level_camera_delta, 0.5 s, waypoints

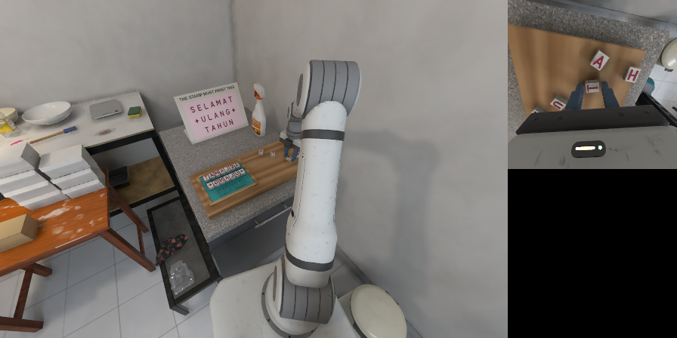R 168 579 641, 0 100 0, 72 0 -69, 34. Base. Head -17 46. Camera 637, 0 72 70, 100 0 0

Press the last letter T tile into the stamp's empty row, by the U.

R500502500501500500466 B500500500
